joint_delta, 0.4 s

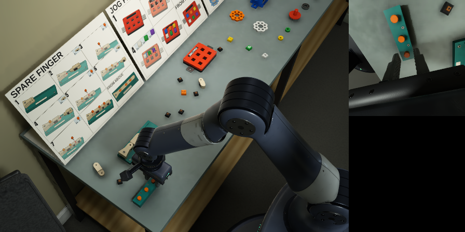R joints -14 49 87 0 44 109, 516 110 38, 1 0 -100, 100 -8 1, 29. Torso joints 524. Base. Camera 195 517 1177, 28 -47 -84, -86 -52 0

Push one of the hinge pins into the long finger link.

R500503500500496500500 B500500500
